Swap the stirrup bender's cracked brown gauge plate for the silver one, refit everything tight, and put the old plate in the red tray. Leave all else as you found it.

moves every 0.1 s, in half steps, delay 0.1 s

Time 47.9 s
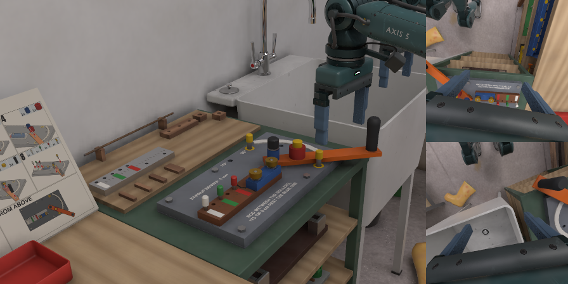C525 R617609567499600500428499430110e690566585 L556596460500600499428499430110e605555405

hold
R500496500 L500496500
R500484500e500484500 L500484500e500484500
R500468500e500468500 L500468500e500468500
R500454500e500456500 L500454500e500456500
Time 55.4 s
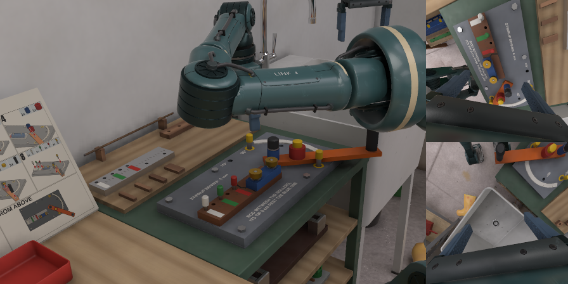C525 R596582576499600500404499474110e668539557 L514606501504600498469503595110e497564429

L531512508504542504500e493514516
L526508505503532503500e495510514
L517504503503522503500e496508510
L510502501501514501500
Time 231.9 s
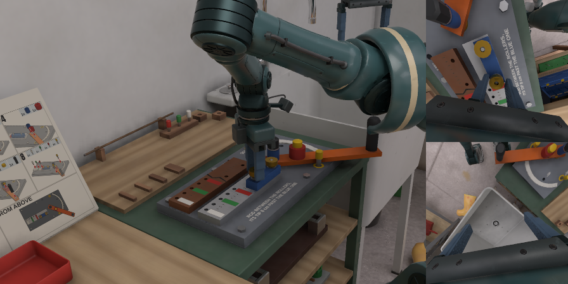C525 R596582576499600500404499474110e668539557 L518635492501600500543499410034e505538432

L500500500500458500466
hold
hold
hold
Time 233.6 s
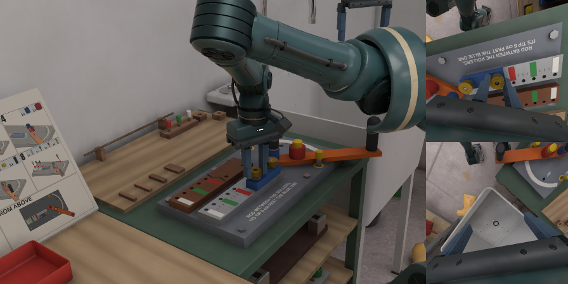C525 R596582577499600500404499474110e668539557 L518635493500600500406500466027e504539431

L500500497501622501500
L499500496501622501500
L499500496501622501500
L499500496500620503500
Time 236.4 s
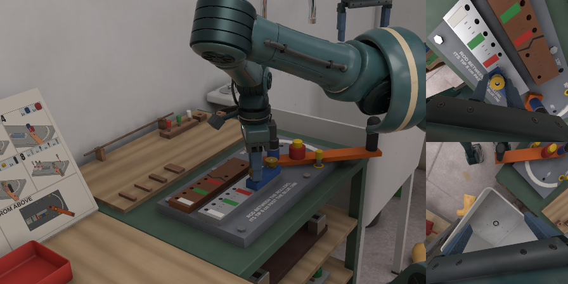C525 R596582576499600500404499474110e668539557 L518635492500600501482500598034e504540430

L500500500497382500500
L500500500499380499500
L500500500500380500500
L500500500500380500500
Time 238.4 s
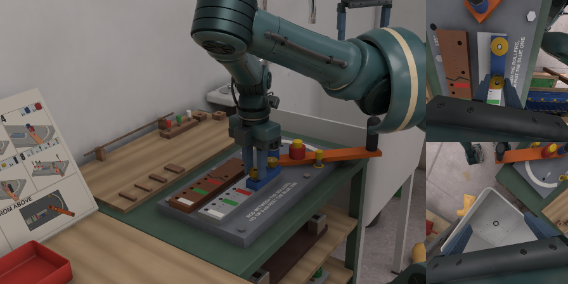C525 R596582576499600500404499474110e668539557 L518635492500600500568500426028e505537432

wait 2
L501500499500548500500
L501500499501598501500
L501500499501618501500
L501500499501618501500
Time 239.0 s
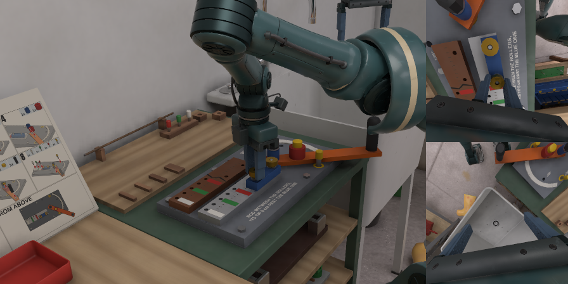C525 R595582576499600500404499474110e668539557 L518635492500600500539500408027e505538432

L501500499503620500500
L501500499503620500500
L501500499501620501500
L500500497501620501500
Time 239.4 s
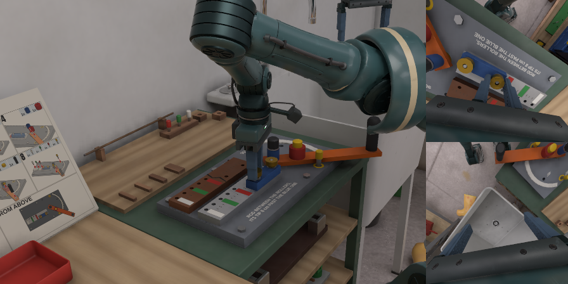C525 R596582577499600500404499474110e668539557 L518635493500600500455500411027e504539432

L500500497501620501500
L500500497500620500500
L500500497500620500500
L500500497501620501500
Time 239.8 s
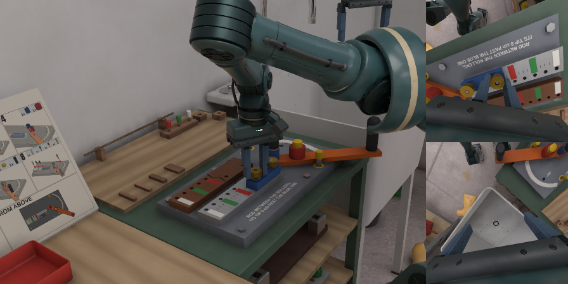C525 R596582577499600500404499474110e668539557 L518635493500600500403500477027e504539431

L500500497501620501500
L499500496501620501500
L499500496501622501500
L497500497501620501500
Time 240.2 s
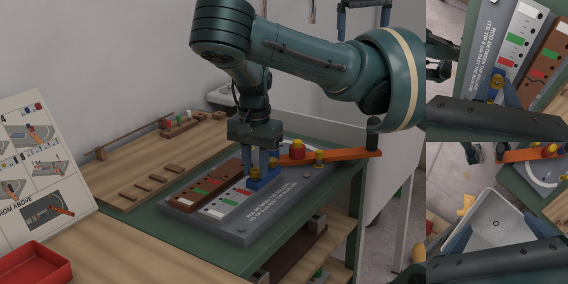C525 R596582576499600500404499474110e668539557 L519635493500600500420500560027e504540431

L497500497501620501500
L497500497503620503500
L499500499503620503500
L499500499503620503500
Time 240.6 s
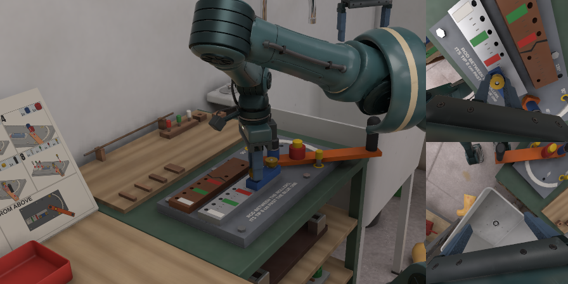C525 R596582577499600500404499474110e668539557 L519635492501600500494500600027e504541431

L499500499503622503500
L499500499503620500500
L499500499503620500500
L499500499503612500500
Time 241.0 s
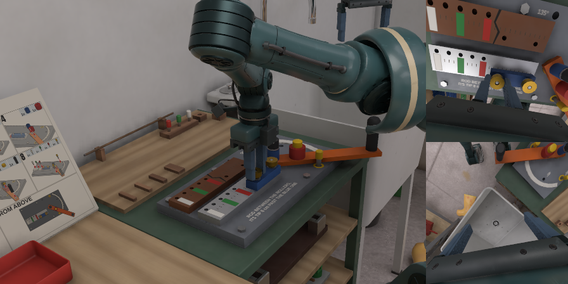C525 R596582576499600500404499474110e668539557 L519635492500600500573500568027e504541430

L499500499503572500500
L500500500500528500510
L500500500500506500507
hold
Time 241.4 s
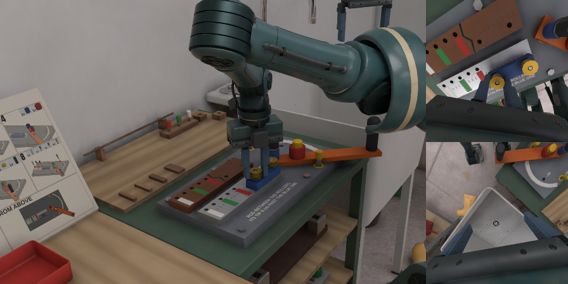C525 R596582576499600500404499474110e668539557 L518635492500600500598500522033e504541430

hold
L500500500500490500500
L500500500500450500500
L500500500500408500500
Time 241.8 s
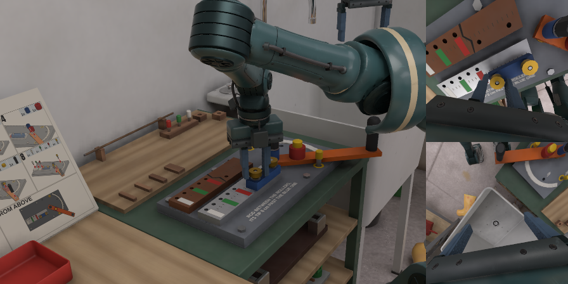C525 R596582576499600500404499474110e668539557 L518635492500600500597500523034e504541430

L500500500500388500500
L500500500499380499500
L500500500499380499500
L500500500499380499500
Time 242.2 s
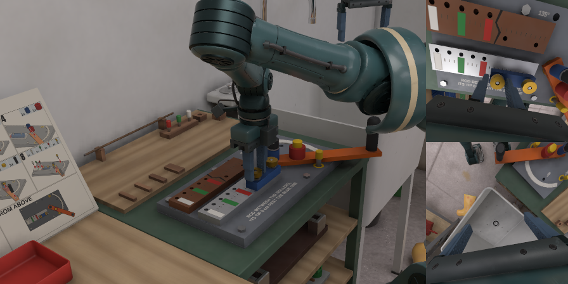C525 R596582576499600500404499474110e668539557 L518635492500600500555500583034e504541430

L500500500500380500500
L499500501500380500500
L500500500499380499500
L500500500499380499500e499502499
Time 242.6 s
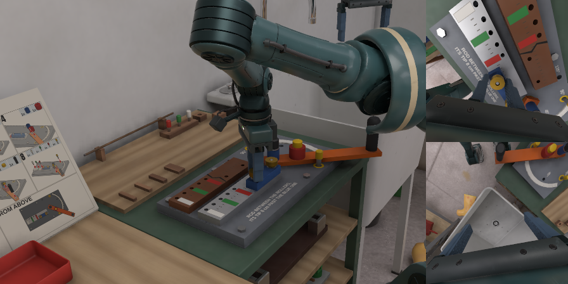C525 R596582576499600500404499474110e668539557 L518635492500600500471500596034e504540431

L500500500499382499500
L500500500500380500500
L500500500500380500500
L500500500499380499500
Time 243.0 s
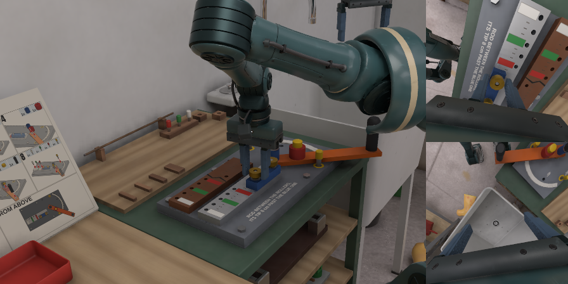C525 R595582576499600500404499474110e668539557 L518635492500600500408500540034e504540431

L500500500499382499500
L500500500499380499500
L500500500499380499500
L500500500499380499500
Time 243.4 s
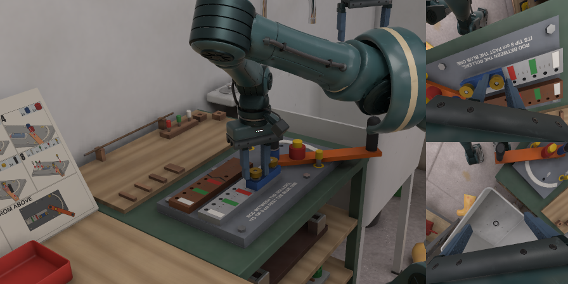C525 R595582576499600500404499474110e668539557 L518635492500600500411500455034e504539431

L500500500499380499500
L500500500500382500500
L500500500500382500500
L500500500499382499500
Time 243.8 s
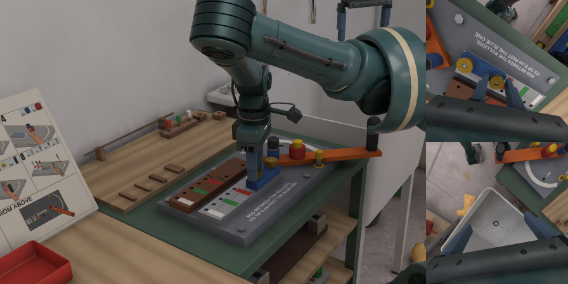C525 R596582576499600500404499474110e668539557 L518635492500600500477500403034e504539432

L500500500499380499500
L500500500499386499500
L500500500500428500500
L500500500500474500466
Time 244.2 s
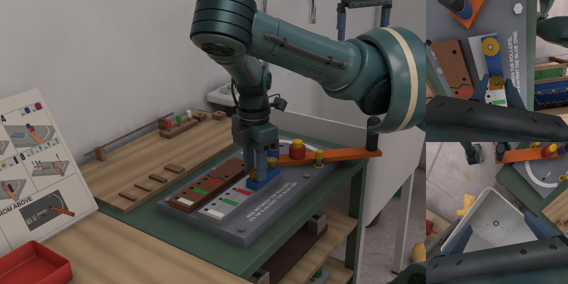C525 R596582576499600500404499474110e668539557 L518635492500600500559499419034e505538432

hold
hold
hold
hold
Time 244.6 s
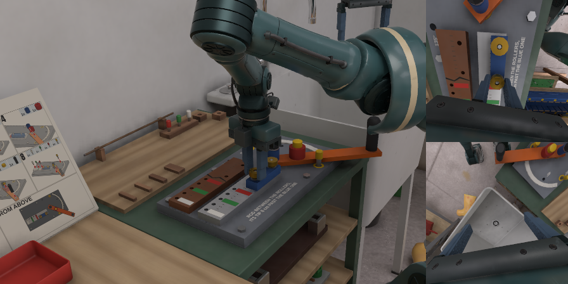C525 R595582576499600500404499474110e668539557 L518635492500600500568500426027e505537432

hold
L501500499500548500500
L501500499501598501500
L501500499501618501500
L501500499501620501500
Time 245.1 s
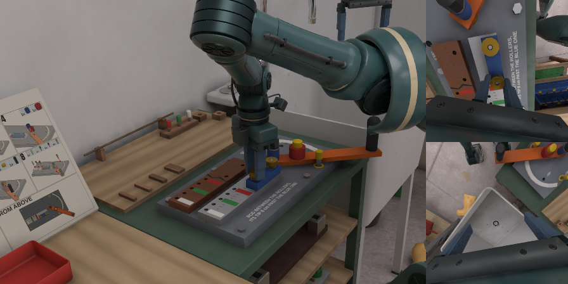C525 R595582576499600500404499474110e668539557 L518635492500600500539500408027e504538432

L501500499501620501500
L501500499503622500500
L501500499503620500500
L500500497503622500500
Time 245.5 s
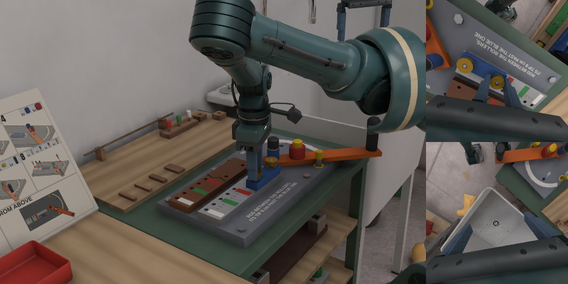C525 R595582577499600500404499474110e668539557 L518635493500600499455499411027e504539432

L500500497501622501500
L500500497501622501500
L500500497500620500500
L500500497500620500500
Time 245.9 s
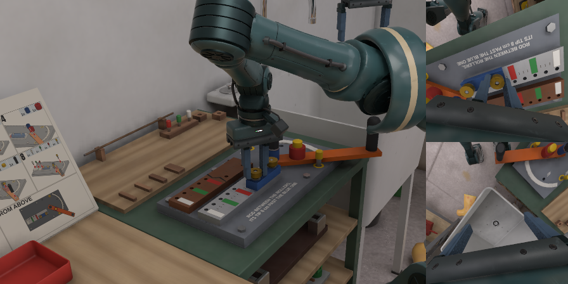C525 R596582576499600500404499474110e668539557 L518635493500600500403500477027e504540431

L500500497501622501500
L499500496501620501500
L499500496501620501500
L497500497501622501500
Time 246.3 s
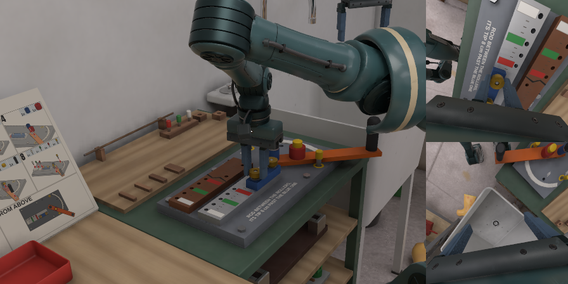C525 R596582576499600500404499474110e668539557 L519635493500600500419500559027e504540431

L497500497501620501500
L497500497503620503500
L499500499503622503500
L499500499503620503500
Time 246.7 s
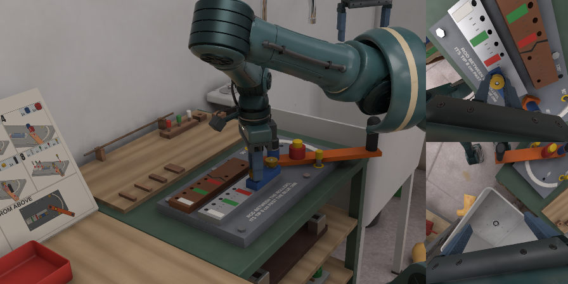C525 R596582577499600500404499474110e668539557 L519635492501600499495501600027e504541431

L499500499504620501500
L499500499503620500500
L499500499503620500500
L499500499503612500500
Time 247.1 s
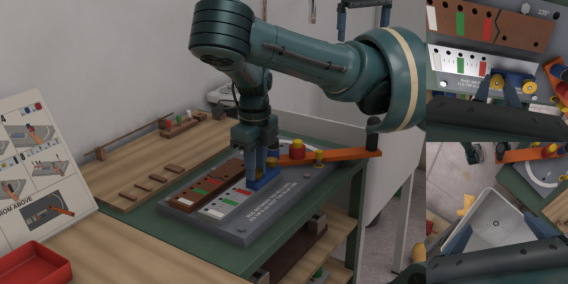C525 R596582576499600500404499474110e668539557 L519635492500600500573500568027e504541431

L499500499503572500500
L500500500500528500510
L500500500500506500507
hold
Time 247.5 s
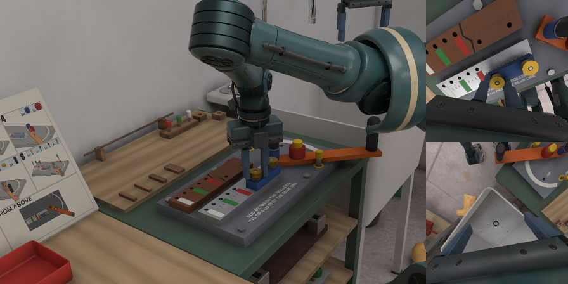C525 R596582576499600500404499474110e668539557 L518635492500600500598500522033e503541430

hold
L500500500500492500500
L500500500500452500500
L500500500500408500500
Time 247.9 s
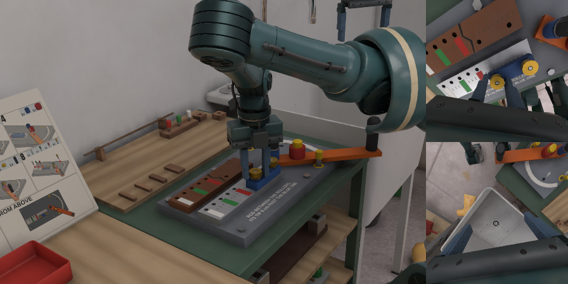C525 R596582576499600500404499474110e668539557 L518635492500600500597500523034e504541430

L500500500500386500500
L500500500499380499500
L500500500499380499500
L500500500499380499500
